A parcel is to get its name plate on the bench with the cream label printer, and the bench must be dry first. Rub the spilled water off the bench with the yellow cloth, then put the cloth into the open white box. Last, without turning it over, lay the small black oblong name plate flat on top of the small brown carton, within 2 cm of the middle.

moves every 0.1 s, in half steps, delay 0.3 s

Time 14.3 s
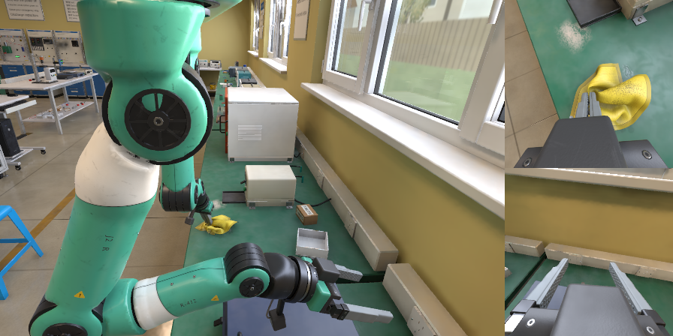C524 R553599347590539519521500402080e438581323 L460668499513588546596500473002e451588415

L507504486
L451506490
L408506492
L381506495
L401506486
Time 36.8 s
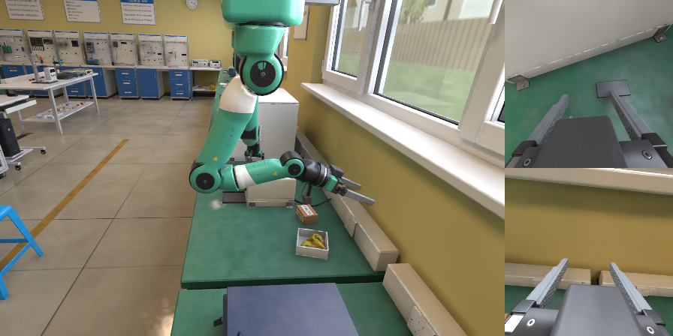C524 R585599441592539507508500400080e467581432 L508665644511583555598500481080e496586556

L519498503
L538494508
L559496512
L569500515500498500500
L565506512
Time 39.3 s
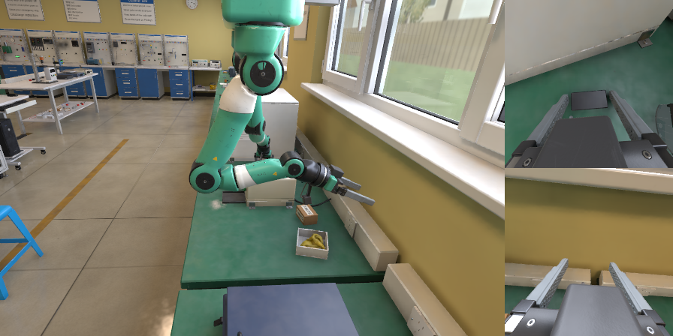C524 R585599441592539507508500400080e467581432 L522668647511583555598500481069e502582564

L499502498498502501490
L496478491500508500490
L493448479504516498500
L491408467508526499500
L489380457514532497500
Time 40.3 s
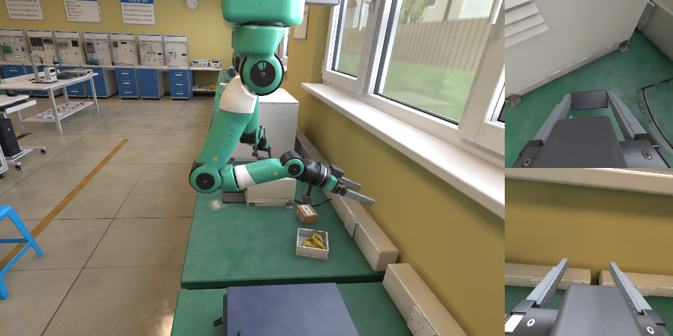C524 R585599441592539507507500400080e467581432 L520649639524577559593500463069e496588544

L561432395524538486500
L575450383517540489500
L588464377511542491500
L595472374507544495500
L602476374501544497500
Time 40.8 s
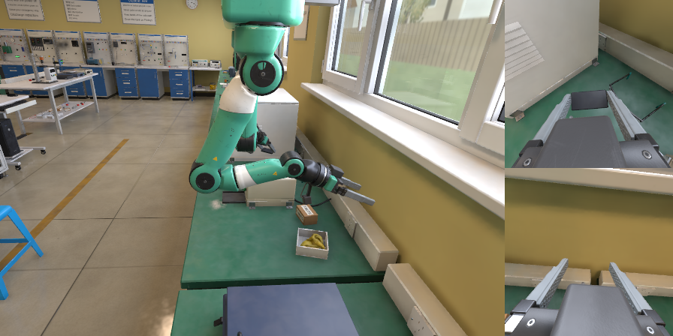C524 R585599441592539507507500400080e467581432 L527633623545563563582500442069e493588523

L606476374498544501500
L611478375496544502500
L613478376496546502500
L613480374498546501500
L604478369498546501500
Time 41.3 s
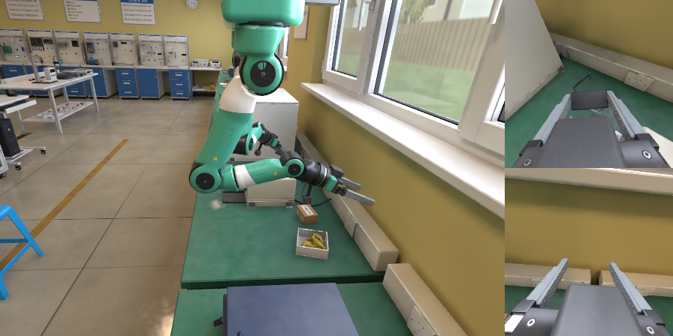C524 R585599441592539507507500400080e467581432 L546628599561562550563501422069e486586512

L591478359498546501500
L570476350498546501500
L551476341498546501500
L530474336498546501500
L513474332498546501500
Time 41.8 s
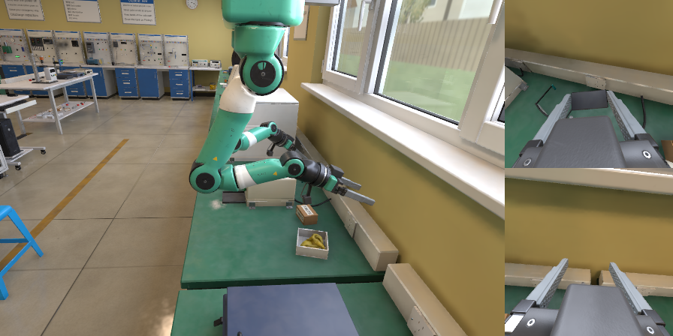C524 R585599441592539507507500400080e467581432 L564624575571563530539501408069e474584517

L496474333497546499500
L481472333498546496500
L466472339498544494500
L455474343500544494500
L449476354499542492500
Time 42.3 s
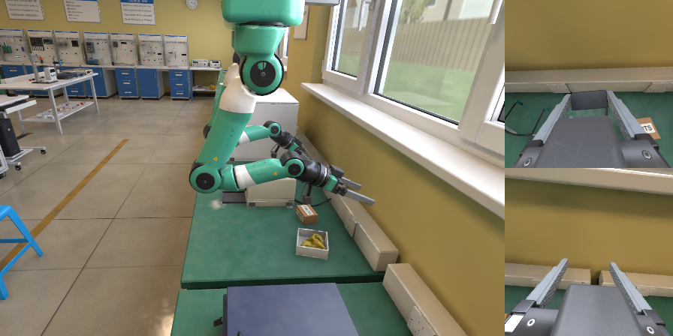C524 R585599441592539507508500400080e467581432 L567620545576564509511501401069e461581527

L451476369499538492500
L463480405497528493500
L478486442498518494500
hold
hold
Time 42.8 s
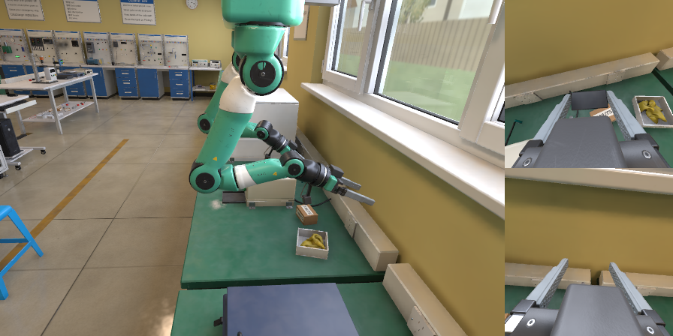C524 R585599441592539507508500400080e467581432 L559615519579561489486501401069e457576555

L498498496
hold
hold
L503528497500500506500
L508558494502500514500
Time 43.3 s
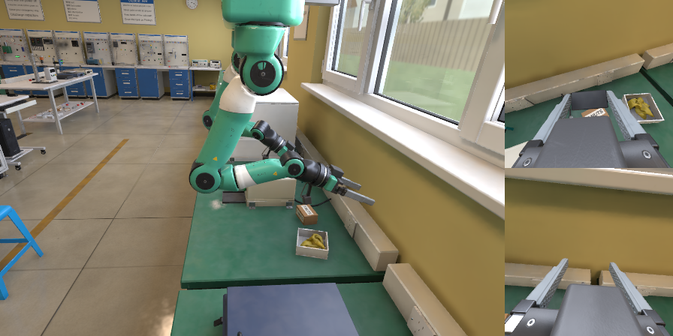C524 R585599441592539507508500400080e467581432 L558614515579560486482500402069e459576559

L513594490505500522500
L517618489505500528500
L516636487507502532500
L516642487505502533500
L514636488504502531500
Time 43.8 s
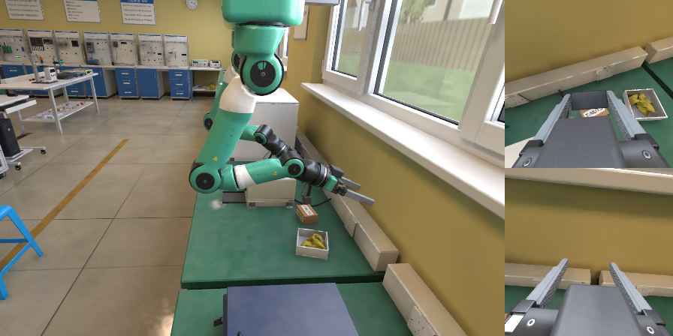C524 R585599441592539507507500400080e467581432 L559625514573567487482500402069e462579554

L511624491505500528500
L507600495504500524500
L503576497504500520500
L500546500
L500524500
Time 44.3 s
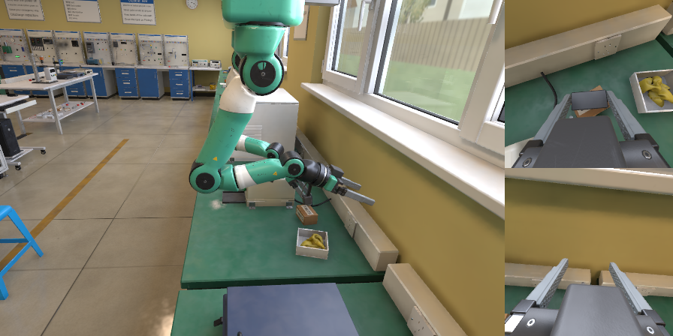C524 R585599441592539507507500400080e467581432 L562650512559580489482500402069e472585544

hold
hold
hold
hold
L498500501
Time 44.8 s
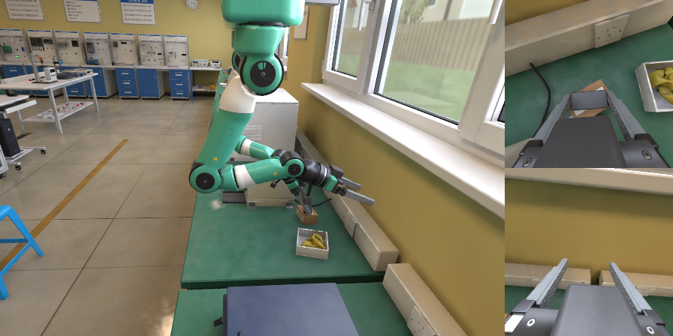C524 R585599441592539507508500400080e467581432 L562656512555583490481500402069e475586542

L498502501
L496504502
L496506502
L496506500
L496506500
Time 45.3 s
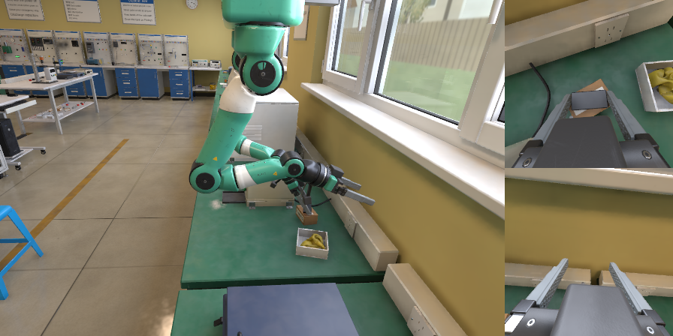C524 R585599441592539507508500400080e467581432 L562656512555583490481500402069e475586542

L498506501
L498508501
L500500500
hold
hold
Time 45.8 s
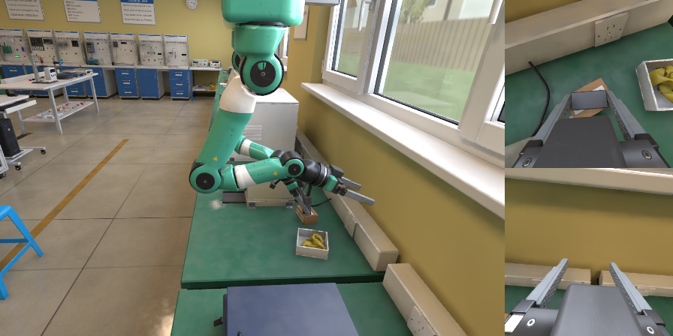C524 R585599441592539507508500400080e467581432 L561657512555583489481500402069e475586543

hold
hold
hold
L498500501500500500511
hold
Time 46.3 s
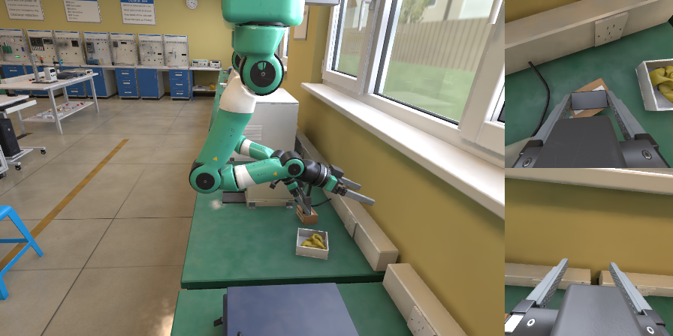C524 R585599441592539507508500400080e467581432 L561657512555583490481500402069e475586543

hold
hold
L500494500
L498466501500500494500
L494434500497500488500
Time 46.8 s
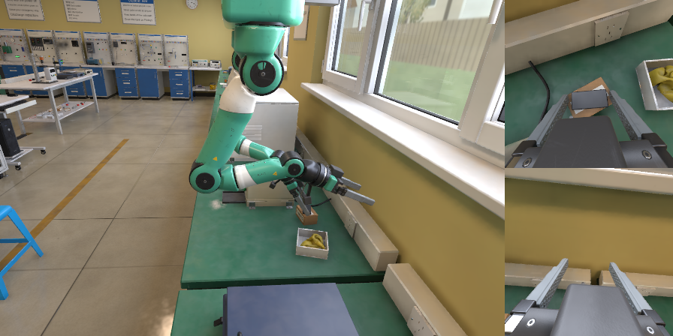C524 R585599441592539507508500400080e467581432 L561657512555583490481500402080e475586543

L483398505496500480500
L470376510495500476500
L462372513496500474500
L462382513495500476500
L473418509497500482500
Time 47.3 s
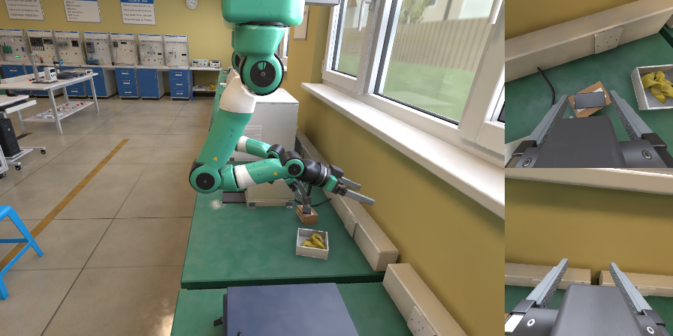C524 R585599441592539507508500400080e467581432 L559645513561578488481500402080e469583547

L485452506
L494480502
hold
hold
hold
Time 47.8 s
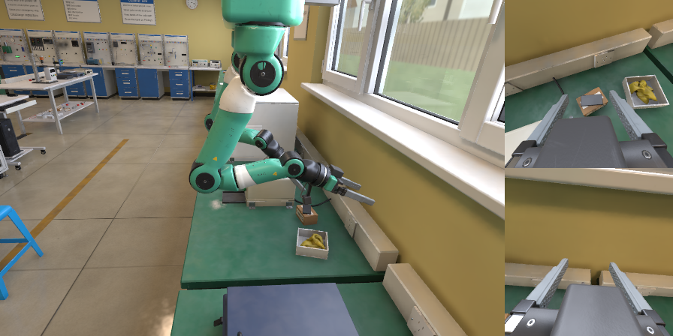C524 R585599441592539507508500400080e467581432 L554630514569571487481500402080e461578556

hold
hold
hold
hold
hold
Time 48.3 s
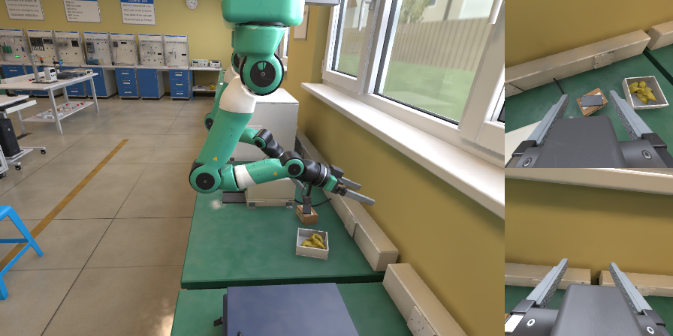C524 R585599441592539507508500400080e467581432 L554630514569571487481500402080e461578556

hold
hold
hold
hold
hold
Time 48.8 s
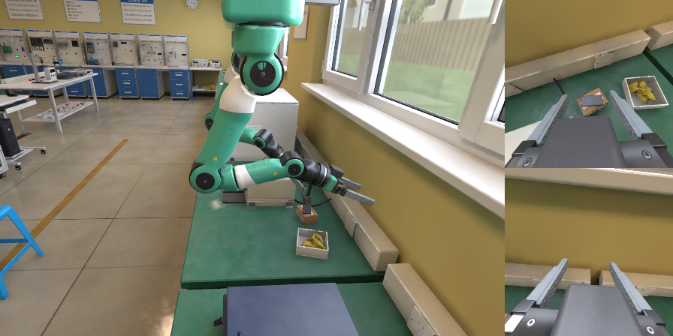C524 R585599441592539507508500400080e467581432 L554630514569571487481500402080e461578556

hold
hold
hold
hold
hold
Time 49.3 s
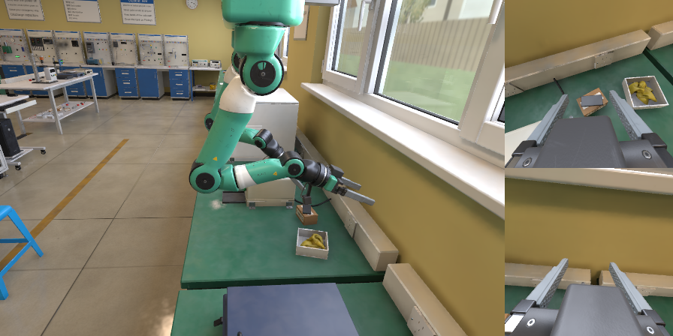C524 R585599441592539507508500400080e467581432 L554630514569571487481500402080e461578556

done
